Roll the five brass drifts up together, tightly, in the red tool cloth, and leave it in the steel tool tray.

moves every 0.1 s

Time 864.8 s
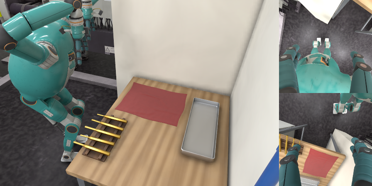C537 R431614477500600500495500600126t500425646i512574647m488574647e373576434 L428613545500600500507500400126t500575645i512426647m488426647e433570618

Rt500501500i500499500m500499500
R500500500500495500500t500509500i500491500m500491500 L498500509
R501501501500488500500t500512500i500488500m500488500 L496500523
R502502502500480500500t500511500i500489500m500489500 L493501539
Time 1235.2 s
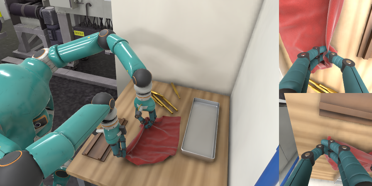C537 R482664371520598492514505599000t500507641i512497645m488495644e437598308 L508664411509600496408509537000t500505645i512496647m488496647e463595475

R499513498501500503500 L498510497502500505500
R498512499501500503500 L498509498502500504500
R494508501 L496507500501500503500
R491504502 L495504502501500502500
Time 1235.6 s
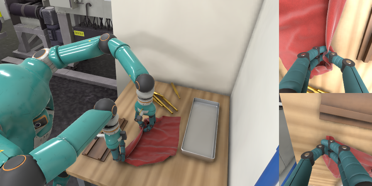C537 R480669370516599493514505599000t500507641i512497645m488495644e438601308 L507668410502600499407503537000t500505645i512496647m488496647e464598472

R491502503 L494502502501500502500
R492502502 L494502501501500502500
R495501501 L496501501
hold
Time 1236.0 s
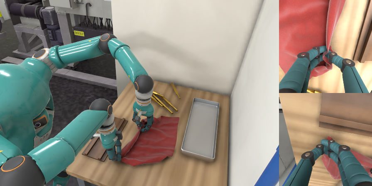C537 R477670371516599493513505599000t500506641i512497645m488495644e437601307 L504669410500600500407500537000t500505645i512496647m488496647e464598472

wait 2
Lt500481489i500515492m500514492
Lt500501497i500496498m500495498
Lt500524500i500478500m500478500
Lt500531501i500471500m500473501
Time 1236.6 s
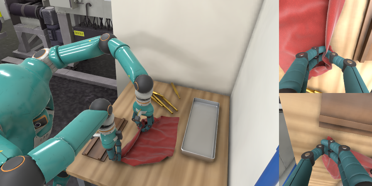C537 R477670371516599493514504599000t500507641i512497645m488495644e437601307 L504669411500600500407500537000t500509644i512491646m488492645e464598472

Lt500531501i500473501m500474501
Lt500518500i500481500m500480500
Lm500489500
Lm500494500
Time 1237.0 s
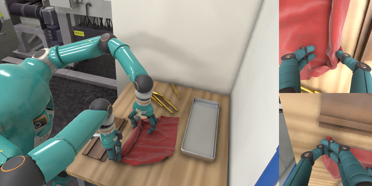C537 R477670371516599493513505599000t500507641i512496645m488495644e437601307 L504669411500600500407500537057t500539645i512464647m488464647e464598472

Li500498500
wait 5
L500499500
L500498500
L500494500e498494499
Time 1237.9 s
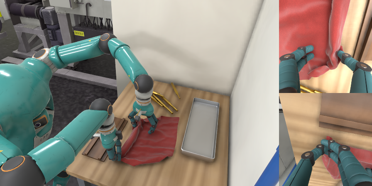C537 R477670371516599493513505599000t500507641i512497645m488495644e437601307 L504668411500600500407500537060t500539645i512462647m488462647e464598472

L501488500
L501482501
L501479502
L502479506
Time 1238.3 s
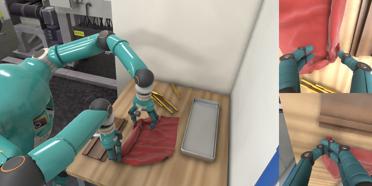C537 R477670371516599493513505599000t500507641i512496645m488495644e437601307 L504661411500600500407500537060t500539645i512462647m488462647e463594472

L505482513
L507488519
L508493522
L508495523
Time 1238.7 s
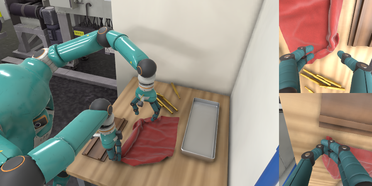C537 R477670371516599493513504599000t500507641i512496645m488495644e437601307 L507655418500600500407500537060t500539645i512462647m488462647e462592477

L509496522
L508497520
L507497518e497497510
L505497513
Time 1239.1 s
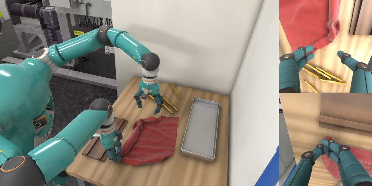C537 R477670371516599493513504599000t500507641i512497645m488495644e437601307 L511654428500600500407500537060t500539645i512462647m488462647e461592483

hold
L500500501
hold
hold
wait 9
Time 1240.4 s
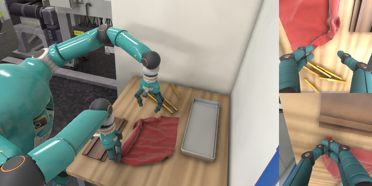C537 R477670371516599493513505599000t500507641i512496645m488495644e437601307 L511653429500600500407500537060t500539645i512462647m488462647e461591484

hold
hold
hold
hold
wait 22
